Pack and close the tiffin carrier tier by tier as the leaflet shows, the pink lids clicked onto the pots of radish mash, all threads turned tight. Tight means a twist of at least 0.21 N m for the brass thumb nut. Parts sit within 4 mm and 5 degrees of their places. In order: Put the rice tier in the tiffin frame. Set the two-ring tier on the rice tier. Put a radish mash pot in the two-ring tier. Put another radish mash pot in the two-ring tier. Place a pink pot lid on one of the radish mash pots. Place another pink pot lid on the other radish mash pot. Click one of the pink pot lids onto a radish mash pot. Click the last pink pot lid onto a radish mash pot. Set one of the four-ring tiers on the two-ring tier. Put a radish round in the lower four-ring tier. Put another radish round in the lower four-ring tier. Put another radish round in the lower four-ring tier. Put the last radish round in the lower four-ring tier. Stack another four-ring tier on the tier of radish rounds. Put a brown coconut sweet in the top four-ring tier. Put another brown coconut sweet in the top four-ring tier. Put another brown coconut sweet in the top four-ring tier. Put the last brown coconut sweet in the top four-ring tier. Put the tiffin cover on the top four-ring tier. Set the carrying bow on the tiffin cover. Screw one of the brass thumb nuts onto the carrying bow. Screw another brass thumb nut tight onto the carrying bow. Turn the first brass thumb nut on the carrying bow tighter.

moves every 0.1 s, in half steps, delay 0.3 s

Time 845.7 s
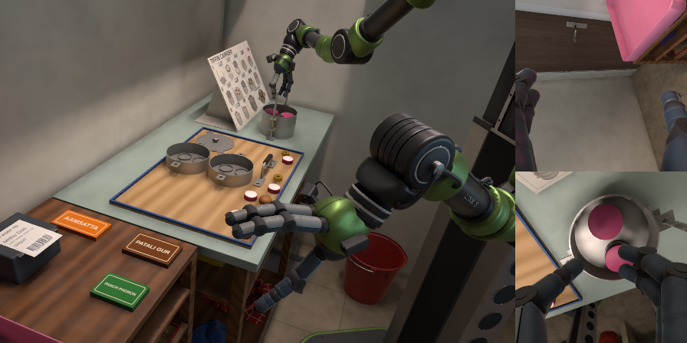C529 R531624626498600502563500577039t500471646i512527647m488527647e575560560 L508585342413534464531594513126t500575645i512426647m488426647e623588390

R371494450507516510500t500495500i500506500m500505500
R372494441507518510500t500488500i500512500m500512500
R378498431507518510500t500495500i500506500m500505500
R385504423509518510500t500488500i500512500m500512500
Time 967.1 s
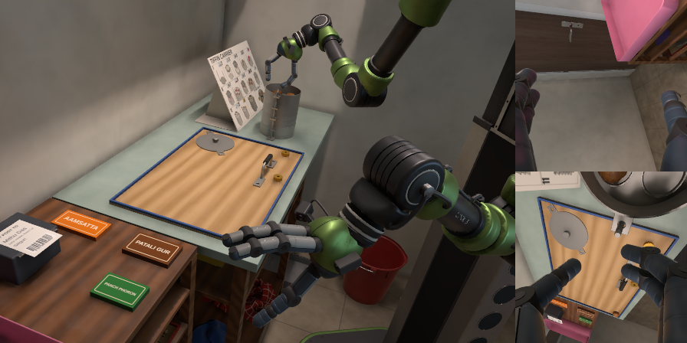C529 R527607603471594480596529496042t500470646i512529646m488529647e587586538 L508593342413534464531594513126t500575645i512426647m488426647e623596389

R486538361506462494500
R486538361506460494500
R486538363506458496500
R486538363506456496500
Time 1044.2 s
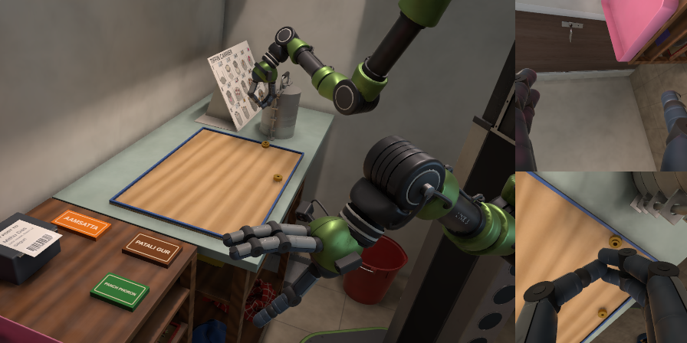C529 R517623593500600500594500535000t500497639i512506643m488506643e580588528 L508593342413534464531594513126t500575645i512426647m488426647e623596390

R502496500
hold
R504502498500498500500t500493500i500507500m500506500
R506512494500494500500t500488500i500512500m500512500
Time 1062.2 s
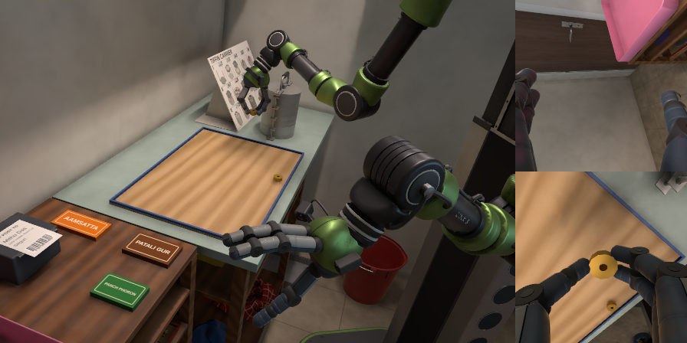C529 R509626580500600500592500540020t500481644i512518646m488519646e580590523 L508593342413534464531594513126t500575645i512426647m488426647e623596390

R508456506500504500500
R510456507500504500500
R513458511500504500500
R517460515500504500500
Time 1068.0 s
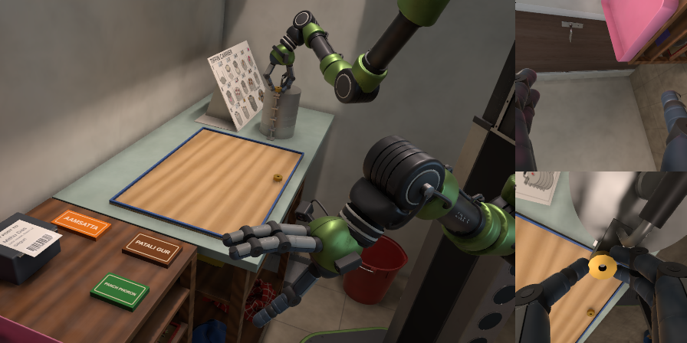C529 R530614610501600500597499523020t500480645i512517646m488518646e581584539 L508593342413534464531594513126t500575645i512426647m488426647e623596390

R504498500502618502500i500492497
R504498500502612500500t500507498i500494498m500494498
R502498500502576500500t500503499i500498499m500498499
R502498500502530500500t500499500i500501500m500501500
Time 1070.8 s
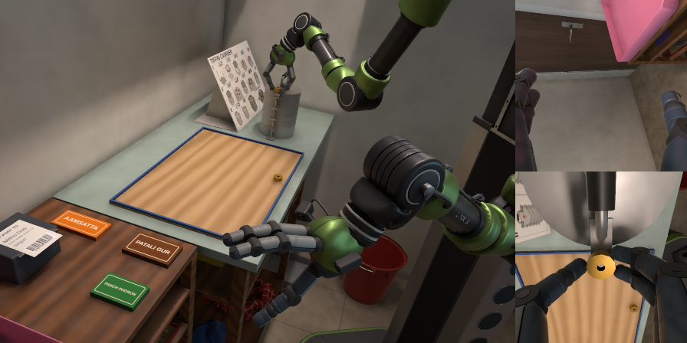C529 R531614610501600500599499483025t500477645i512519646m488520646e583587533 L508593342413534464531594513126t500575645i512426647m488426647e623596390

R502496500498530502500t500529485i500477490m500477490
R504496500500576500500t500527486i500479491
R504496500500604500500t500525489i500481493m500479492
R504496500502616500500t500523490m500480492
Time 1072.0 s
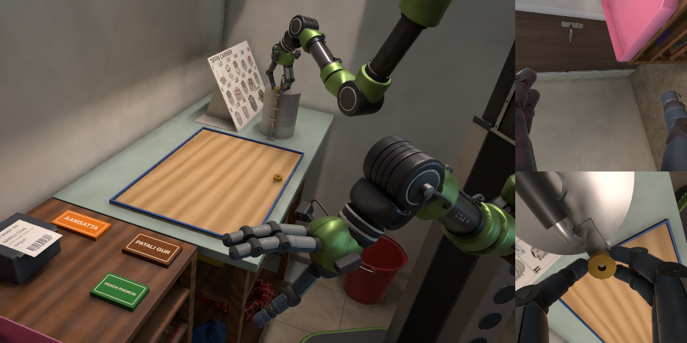C529 R530614610500600499573499432023t500478644i512518646m488519646e583589528 L508593342413534464531594513126t500575645i512426647m488426647e623596390

R502498500500382502500
R502496498500388502500t500502500
R502496498500420502500
R502496498498456502500t500502499
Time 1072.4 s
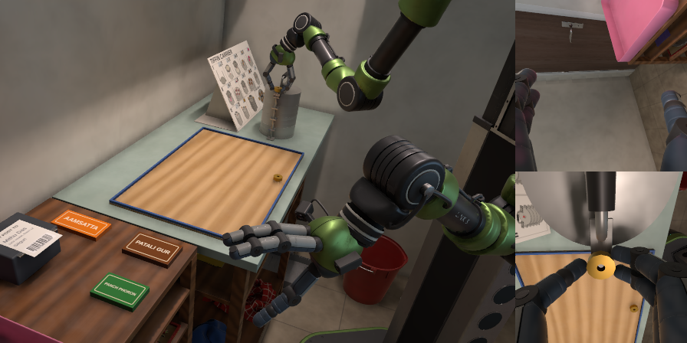C529 R531614610501600500599499483025t500477644i512519646m488520646e583587533 L508593342413534464531594513126t500575645i512426647m488426647e623596390

hold
hold
hold
hold
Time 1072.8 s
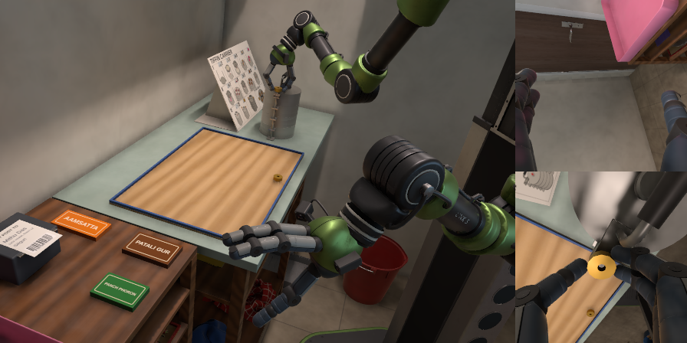C529 R530614610500600500596500526025t500478644i512519646m488520646e582584539 L508593342413534464531594513126t500575645i512426647m488426647e623596390

hold
R502496500502504500500t500497502i500502501m500501501
R504496500502514500500t500508498i500493498m500492498
R504496498502546500500t500521492i500483494m500482493
R504498498500580500500t500531484i500475489m500474488
R504498498500604500500t500528486i500480491m500477490
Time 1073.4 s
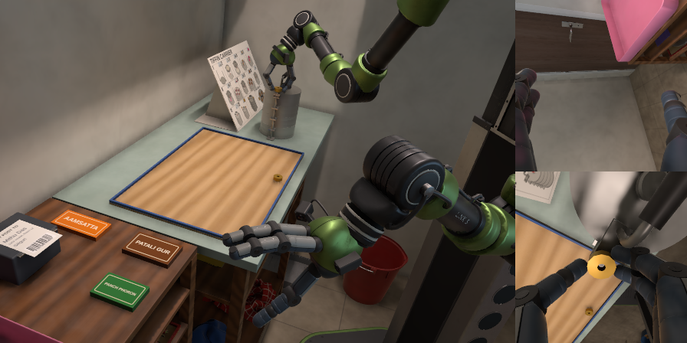C529 R530614610500600500596500527026t500477644i512519646m488520646e582583540 L508593342413534464531594513126t500575645i512426647m488426647e623596390

R504496498500614500500t500527487i500481492
R502496496502618502500t500525489i500483493m500478491
R502496498502612502500t500519493i500487495m500483494
R502496498504578502500t500507498i500495498m500494498
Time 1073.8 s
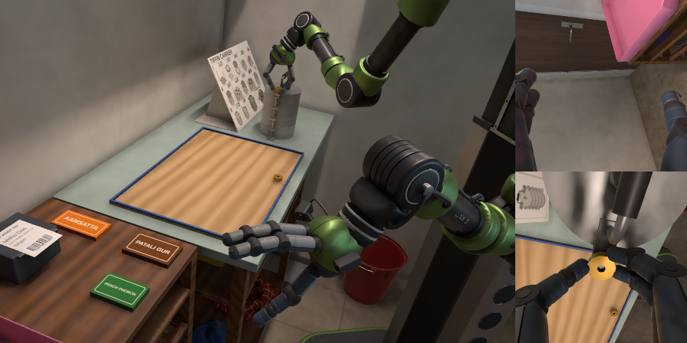C529 R530614610501600500599499490019t500480643i512514645m488518645e583586535 L508593342413534464531594513126t500575645i512426647m488426647e623596390

R502496498502532502500t500499500i500501500m500501500
R500496498502472500500t500499500i500501500m500501500
R500498498500424500500
R502498498500396500500
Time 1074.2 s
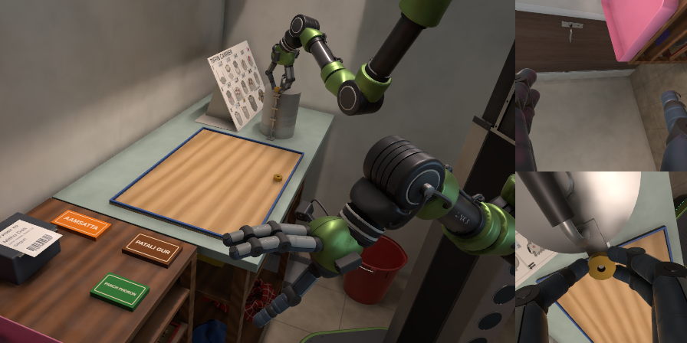C529 R531614610501600499575499434020t500479643i512515645m488518646e583589529 L508593342413534464531594513126t500575645i512426647m488426647e623596390

R502498498500384502500
R502496498500382502500t500501499
R502496498500388502500t500497501i500502501m500501500
R502496498500424502500t500509498i500493498m500492498
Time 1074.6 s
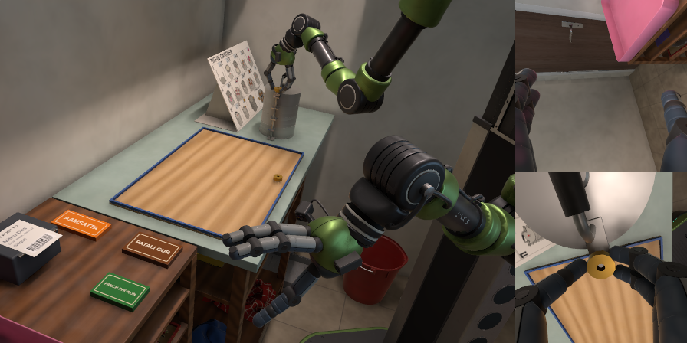C529 R531614610502600500591499459024t500477644i512517645m488519646e583588531 L508593342413534464531594513126t500575645i512426647m488426647e623596390

R502496500498470502500t500522492i500483494m500482494
R502498500498530502500t500530485i500476489m500476489
R502498500500576500500t500523490i500481492m500482493
R502496500500604500500t500518493i500484494m500485494
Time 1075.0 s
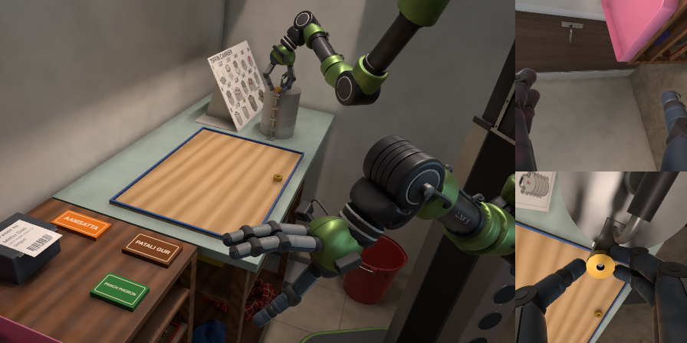C529 R531614610501600501598499520024t500477644i512518646m488519646e582584538 L508593342413534464531594513126t500575645i512426647m488426647e623596390

R502496500502614500500t500516495i500485495m500486496
R502496500502618502500t500517494m500486495
R502496500502612502500t500512496i500489496m500490496
R502496500502576502500t500504499i500496499m500497499
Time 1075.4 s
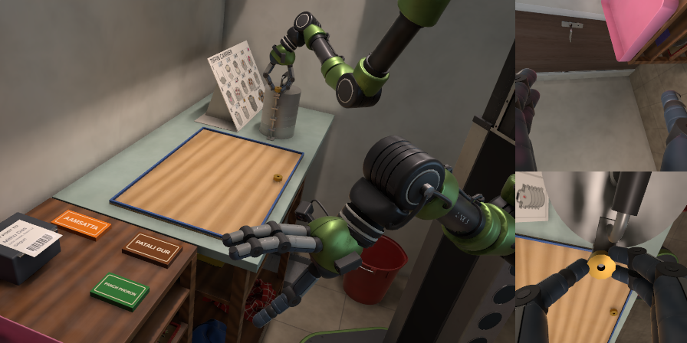C529 R530614610501600500599499490019t500480643i512516645m488516645e583586535 L508593342413534464531594513126t500575645i512426647m488426647e623596390

R502496500502530502500t500499500i500501500m500501500
R502498500502470500500t500498500i500502500m500501500
R502498500500424500500
R502498500500396500500i500500499
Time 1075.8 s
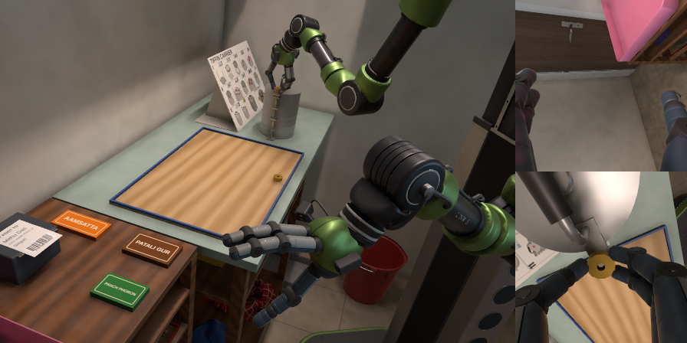C529 R531614610501600499575499434021t500479644i512516646m488517646e583589529 L508593342413534464531594513126t500575645i512426647m488426647e623596390

R502498500500384502500
R502498498500382502500t500501499m500499499
R502496498500388502500t500497501i500502501m500501500
R500496498498422502500t500510498i500493498m500492498
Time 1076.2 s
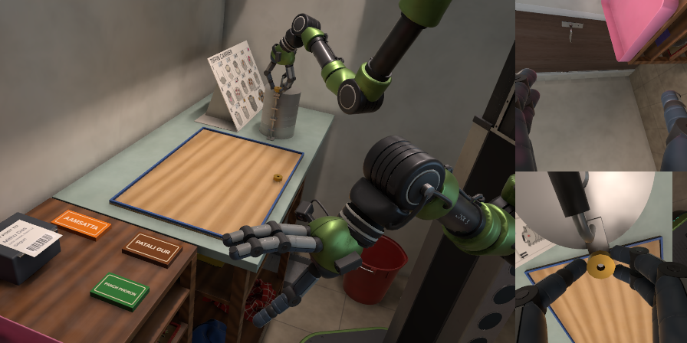C529 R531614610502600500591499459025t500476644i512518646m488519646e583588531 L508593342413534464531594513126t500575645i512426647m488426647e623596390

R502496498498470502500t500523492i500483494m500482494
R502498500498530502500t500526489i500480492m500479492
R502498500500576500500t500523489
R504498498500604500500t500522490i500482493m500480492
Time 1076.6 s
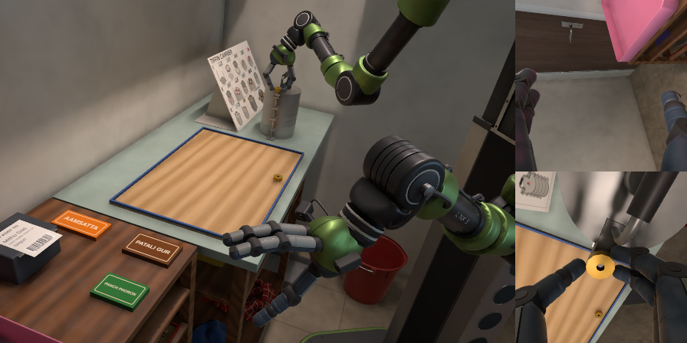C529 R531614610501600501599499515026t500475644i512519646m488519646e582584538 L508593342413534464531594513126t500575645i512426647m488426647e623596390

R504498500502614500500t500520492i500484494m500481493
R502496500502618502500i500483494
R502496500502612502500t500516494i500487496m500485495
R502496500502576502500t500506498i500495498m500495498
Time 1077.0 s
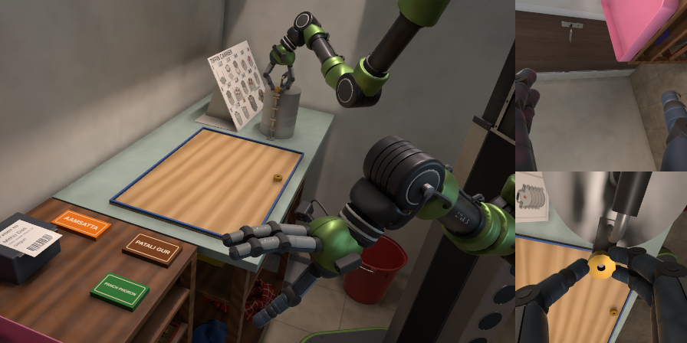C529 R530614610501600500599499490019t500480643i512515645m488517645e583586535 L508593342413534464531594513126t500575645i512426647m488426647e623596390

R502498500502530502500t500499500i500501500m500501500
R502498500502470500500t500498500i500502500m500501500
R502498500502426500500
R502498500500396500500
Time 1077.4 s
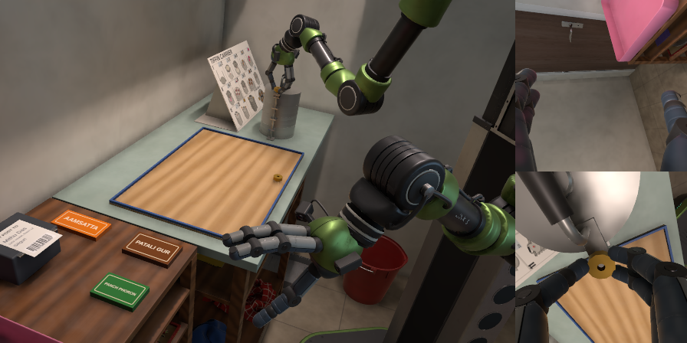C529 R531614610501600499575499434020t500479644i512516646m488517646e583589529 L508593342413534464531594513126t500575645i512426647m488426647e623596390

R502498498500384502500m500500499
R502498498500380502500
R502496498500386502500t500501499
R500496498498418502500t500502499
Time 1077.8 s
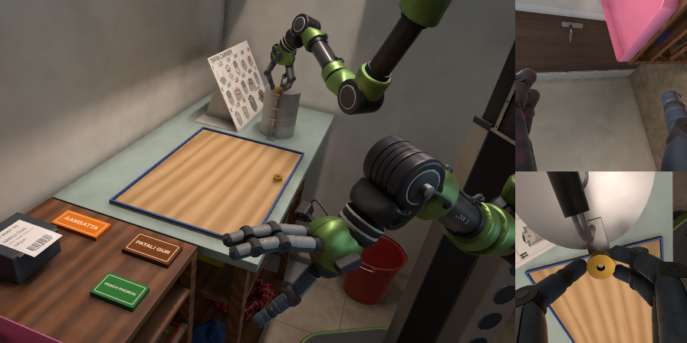C529 R531614610502600500591499459025t500477644i512518646m488519646e583588531 L508593342413534464531594513126t500575645i512426647m488426647e623596390

hold
hold
Rm500499500
Ri500499499
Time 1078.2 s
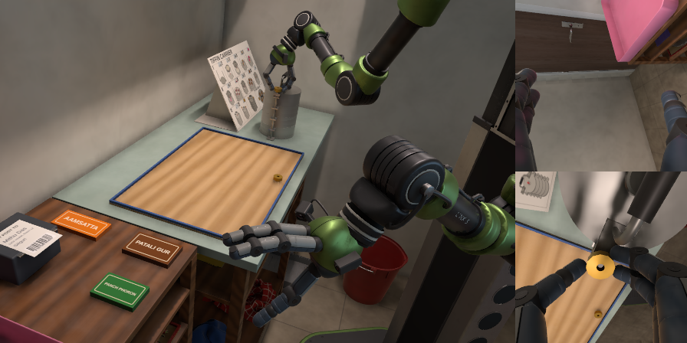C529 R530614610501600501598499521025t500477643i512518646m488519645e582584538 L508593342413534464531594513126t500575645i512426647m488426647e623596390

hold
R504498498500502500500t500505500i500495499m500496499
R504498498500506500500t500514496i500488496m500489496
R504498498500528500500t500520492i500483494m500484494
R504498500500564500500t500519492
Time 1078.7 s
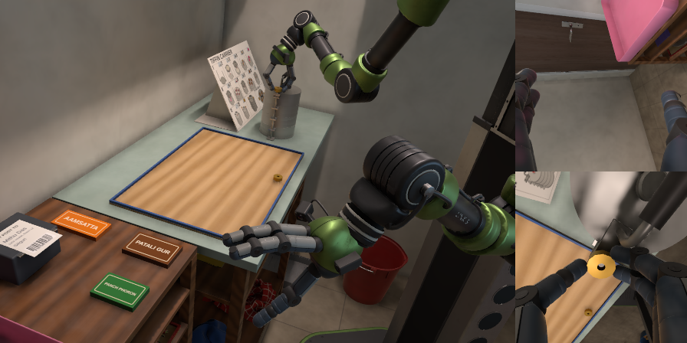C529 R530614610500600500596500528024t500477643i512518645m488519646e582583540 L508593342413534464531594513126t500575645i512426647m488426647e623596390

R504498498500594500500t500519493m500485495
R504498500502612500500t500521492i500483494m500483494
R502498498502618500500t500524490i500481493m500481493
R502498500502620502500t500526488i500480492m500480492
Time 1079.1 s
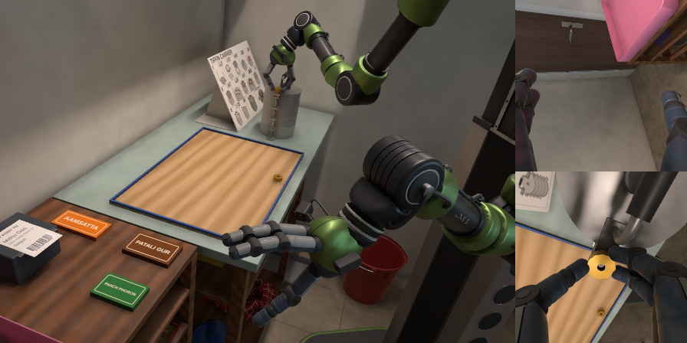C529 R530614610501600500600499506020t500479643i512516645m488517645e582584538 L508593342413534464531594513126t500575645i512426647m488426647e623596390

R502498500502596502500t500514495i500490496m500490496
Rt500499500i500500499m500500499
R502498500502500500500t500498500i500501500m500501500
R502498500502446500500i500501500m500501500
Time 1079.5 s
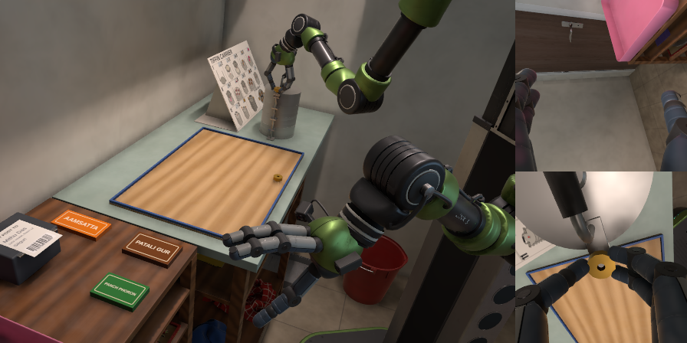C529 R531614610501600499582499443019t500480643i512515646m488517645e583588530 L508593342413534464531594513126t500575645i512426647m488426647e623596390

R502498500500408500500
R502498498500388502500
R502498498500382502500
R502498498500380502500
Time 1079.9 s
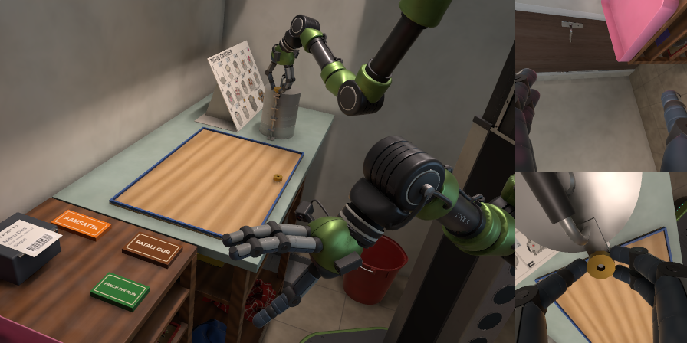C529 R531614610501600500579499439024t500477643i512517646m488519645e583588529 L508593342413534464531594513126t500575645i512426647m488426647e623596390

R502496500500404502500t500502501i500497500m500498500
Rt500515496i500488496m500488497
R502496498498500502500t500527488i500479491m500479492
R502496498498554500500t500522490i500482492m500483493
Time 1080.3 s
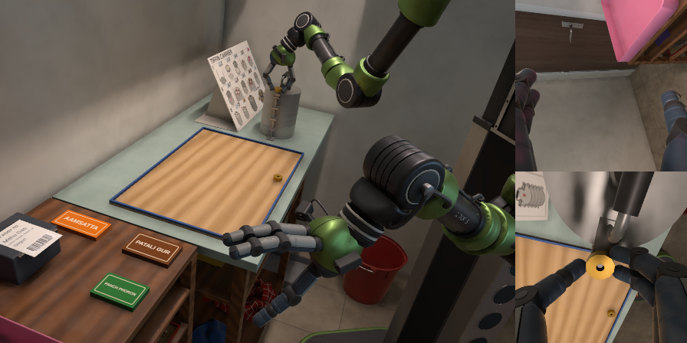C529 R531614610501600501600499509025t500476644i512518646m488519646e583586536 L508593342413534464531594513126t500575645i512426647m488426647e623596390

R502496498500592500500t500518493i500485495m500485495
R504496500500612500500
R504496500502618502500t500516494i500486495m500486495
R502496500502620502500t500517494m500485495
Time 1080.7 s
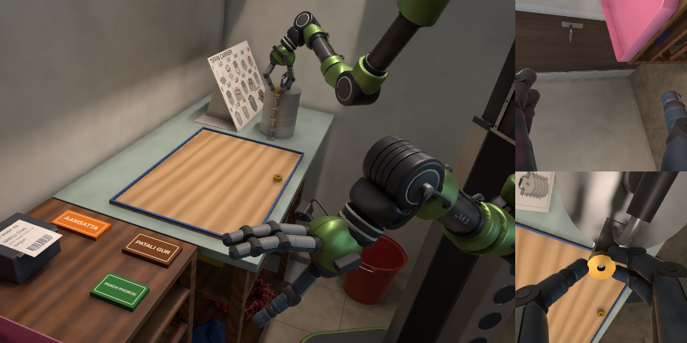C529 R530614610501600500600499506020t500479643i512515645m488517645e582585538 L508593342413534464531594513126t500575645i512426647m488426647e623596390

R502496500502596502500t500509497i500493497m500493497
Rt500501500i500500501m500500501
R502496500502500500500t500499500i500501500m500501500
R502498498502446500500t500498500i500502500m500501500
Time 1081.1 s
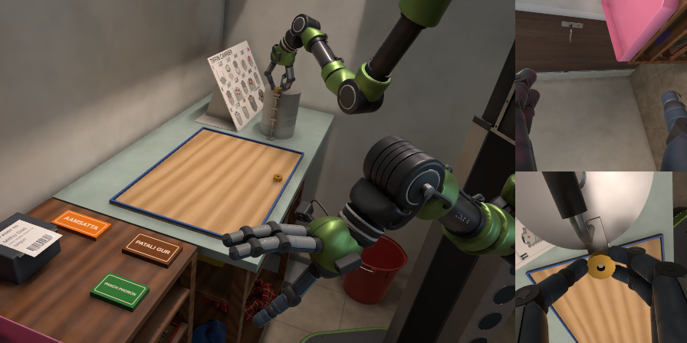C529 R531614610501600499582499443020t500479644i512515646m488517646e583588530 L508593342413534464531594513126t500575645i512426647m488426647e623596390

R502498498502408500500i500501499
R502498498500388502500
R502496500500382502500
R502498498500380502500
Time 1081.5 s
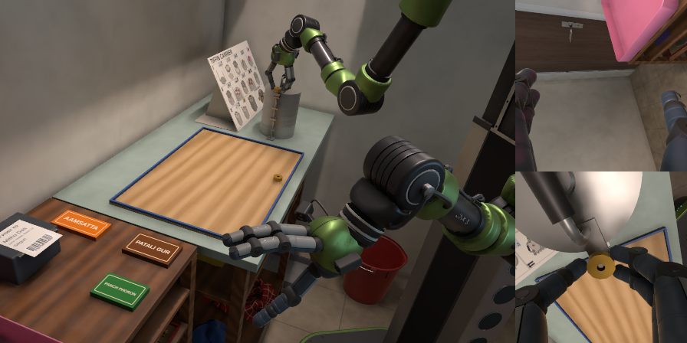C529 R531614610501600500583499445025t500477644i512518646m488519646e583588529 L508593342413534464531594513126t500575645i512426647m488426647e623596390

R502496500500404502500t500504500i500497500m500496499
Rt500517495i500487496m500486495
R502496498498500502500t500526488i500479491m500478491
R502498498498554500500t500524489m500480492
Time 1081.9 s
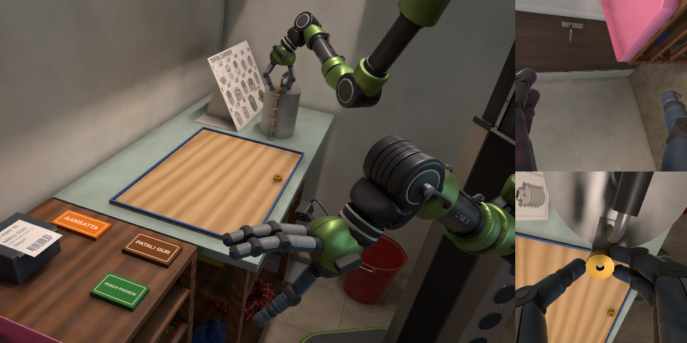C529 R531614610501600501600499509025t500476644i512518646m488519646e583586536 L508593342413534464531594513126t500575645i512426647m488426647e623596390

R502496498500592500500t500523490i500482493m500480492
R504496498500612500500i500482493m500479492
R504496498502618502500t500522491
R502496498502620502500t500521491i500483493m500481492
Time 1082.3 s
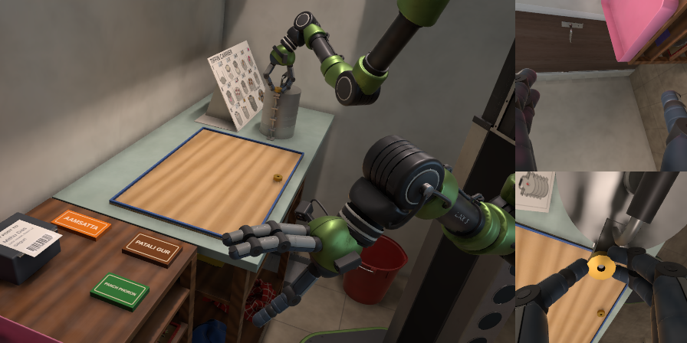C529 R530614610501600500600499507019t500480643i512515645m488517646e582585538 L508593342413534464531594513126t500575645i512426647m488426647e623596390

R502496500502598502500t500511496i500492497m500490497
Rt500501500i500501500m500501500
R502496500502502502500t500499500i500502500m500502500
R502496500502446500500t500498500
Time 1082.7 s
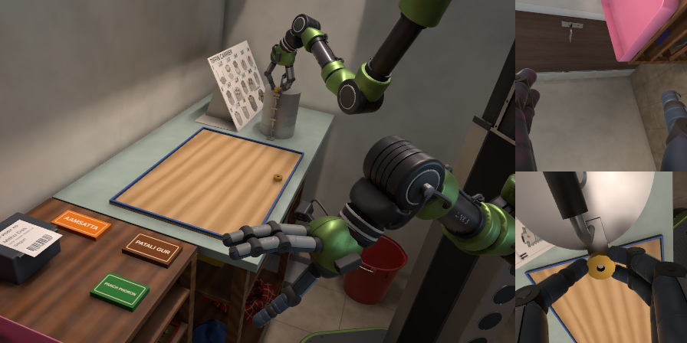C529 R531614610501600499582499443019t500479644i512515645m488517646e583588530 L508593342413534464531594513126t500575645i512426647m488426647e623596390

R502498498502408500500
R502498498500390500500
R502498498500382502500
R500496498500380502500t500501500
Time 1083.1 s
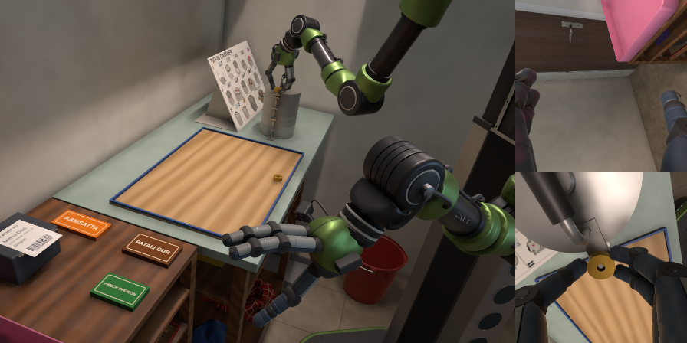C529 R531614610501600500580499440024t500477644i512517646m488519646e584588529 L508593342413534464531594513126t500575645i512426647m488426647e623596390

R500496500500400502500t500502499
R500496500498438502500
hold
hold
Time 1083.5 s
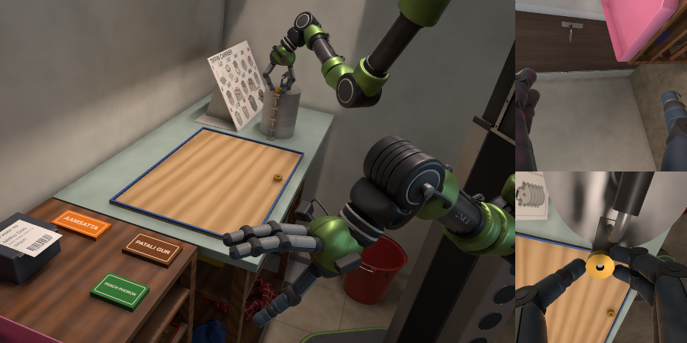C529 R531614610501600501600499509025t500476644i512518646m488519646e583586536 L508593342413534464531594513126t500575645i512426647m488426647e623596390

hold
hold
R504498498502504500500t500500501i500498500m500498500
R504498498502514500500t500510498i500491497m500490497
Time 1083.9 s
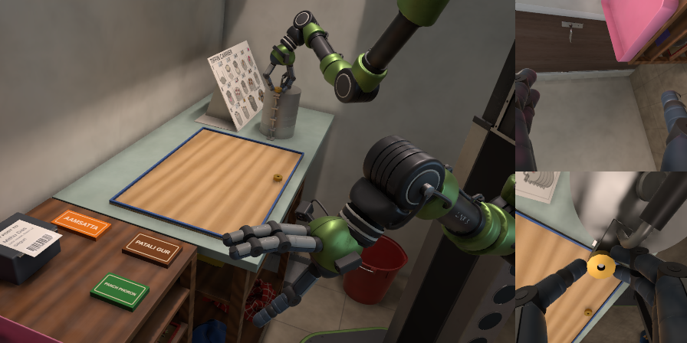C529 R530614610500600500596500528024t500477643i512518646m488519646e582583540 L508593342413534464531594513126t500575645i512426647m488426647e623596390

R504498498502546500500t500519493i500485494m500484494
R502498498500580500500t500521492i500484494m500483494
R502498498500606500500i500484494m500484494
R502496498500616502500t500522491i500483494m500482493
R502496498502618502500t500523490i500482493m500481492
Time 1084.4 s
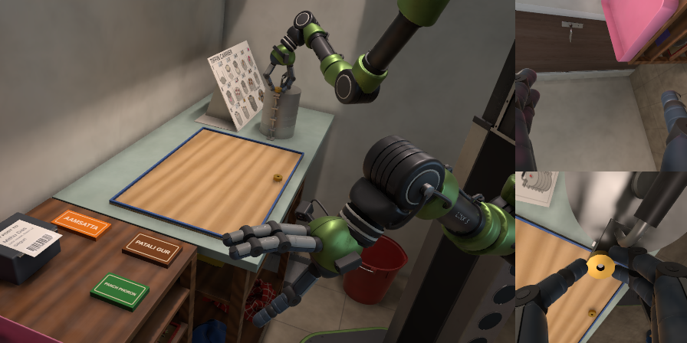C529 R531614610501600501598499519021t500479644i512516645m488517646e582584538 L508593342413534464531594513126t500575645i512426647m488426647e623596390

R502496498502612502500t500519492i500485494m500484494
R502496498502578502500t500506498i500495498m500494498
R502496500502530502500t500499500i500501500m500501500
R502496498502472500500t500498500i500502500m500502500
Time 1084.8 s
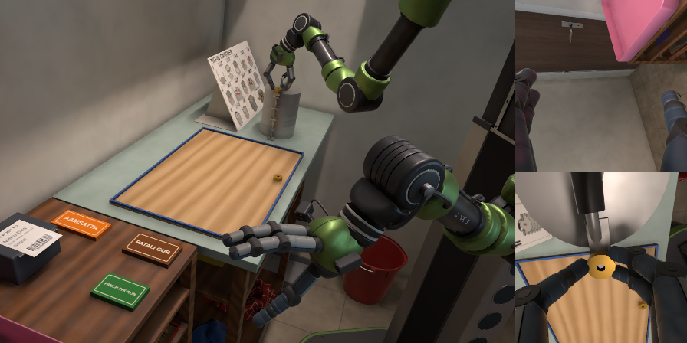C529 R531614610501600499590499457019t500479643i512515645m488517646e583588531 L508593342413534464531594513126t500575645i512426647m488426647e623596390

R502498498502426500500
R502498498500396500500
R502498500500384502500
R502496500500380502500
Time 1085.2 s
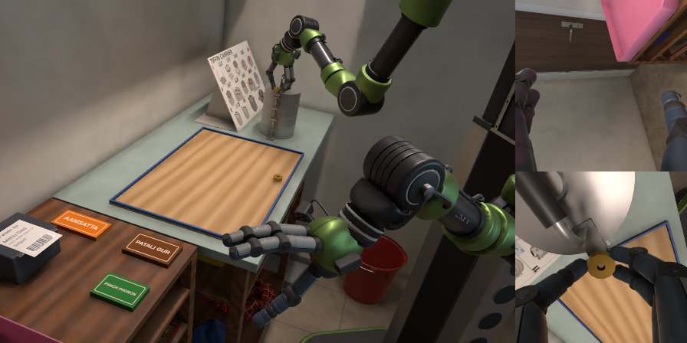C529 R531614610500600500576499435024t500477644i512518646m488519646e583589528 L508593342413534464531594513126t500575645i512426647m488426647e623596390

R502496500500388502500t500497502i500502501m500501501
R502496498500424502500t500509498i500492498m500492498
R502496498500470502500t500522491i500482493m500482493
R502498498498530500500t500531485i500475489m500475489
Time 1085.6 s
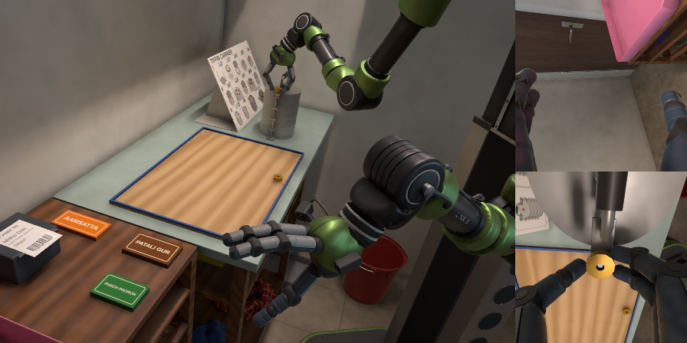C529 R531614610501600501600499492025t500476644i512518646m488519646e583586535 L508593342413534464531594513126t500575645i512426647m488426647e623596390

R502498500498576500500t500527487i500478490m500478490
R502496500500604500500t500525489i500479491m500479491
R502496500502614502500t500524490i500480492m500480492
R502496500502618502500t500523490i500481492m500481492
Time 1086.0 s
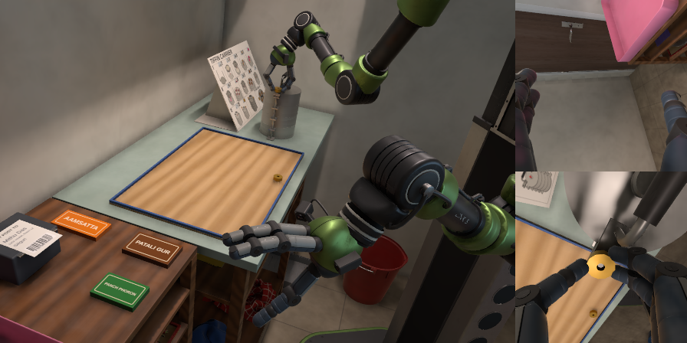C529 R530614610500600501598499518019t500480643i512516645m488516645e582584538 L508593342413534464531594513126t500575645i512426647m488426647e623596390

R502496500502612502500t500517494i500486495m500485495
R502496500502576502500t500506498i500495498m500495498
R502496500502530502500t500499500i500501500m500501500
R502496500502470500500t500498500i500501500m500501500
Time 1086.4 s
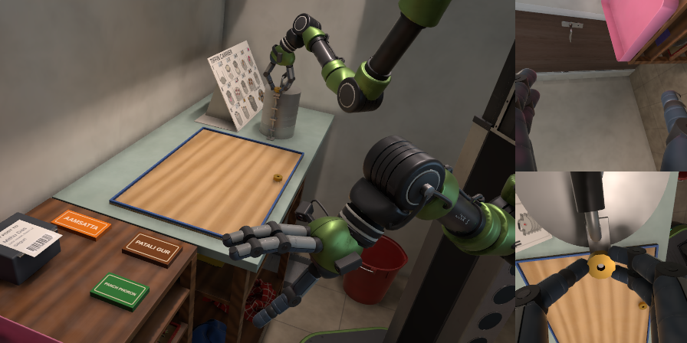C529 R531614610501600499590499457019t500480643i512515645m488516645e583588531 L508593342413534464531594513126t500575645i512426647m488426647e623596390

R502498500500424500500
R502498498500396500500
R502498498500384502500
R502498498500380502500t500501499m500499499
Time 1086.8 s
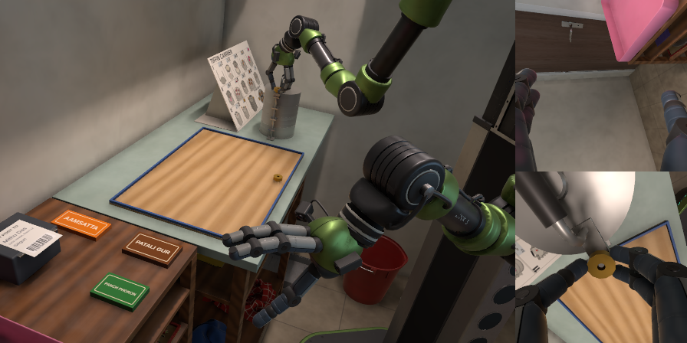C529 R531614610500600500574500432023t500478643i512517646m488518646e583589528 L508593342413534464531594513126t500575645i512426647m488426647e623596390

R502498498500388502500t500497502i500501501m500500501
R500496498498424502500t500509498i500492497m500492497
R502496498498470502500t500523492i500482493m500482493
R502496500500528502500t500530485i500475489m500475489
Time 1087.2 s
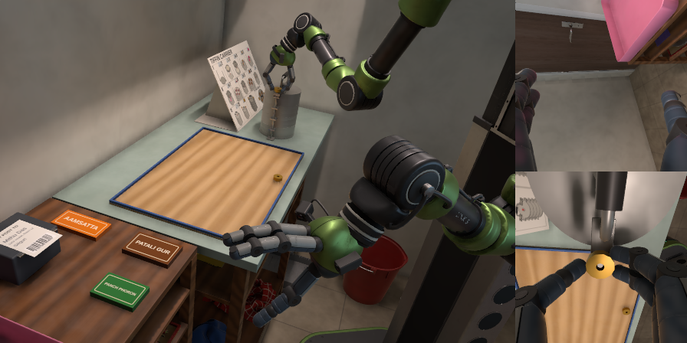C529 R531614610501600501600499492024t500476643i512518646m488518646e583586535 L508593342413534464531594513126t500575645i512426647m488426647e623596390

R502496500500576500500t500526487i500478490m500478490
R502496500500604500500t500525489i500479491m500478491
R502496500500616500500t500523490i500480492m500479492
R502496500502618502500t500522491i500481492m500480492
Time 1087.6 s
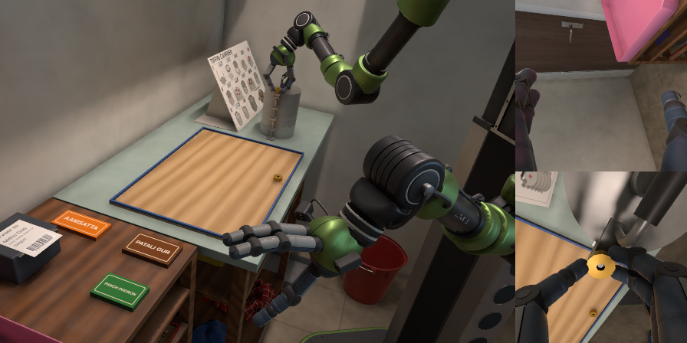C529 R531614610500600500598500518019t500479643i512515645m488516645e582584538 L508593342413534464531594513126t500575645i512426647m488426647e623596390

R502496500502612502500t500516494i500486495m500485495
R502496500504576502500t500506498i500495498m500495498
R502496500502530502500t500499500i500501500m500501500
R502496500502470500500t500498500i500502500m500502500
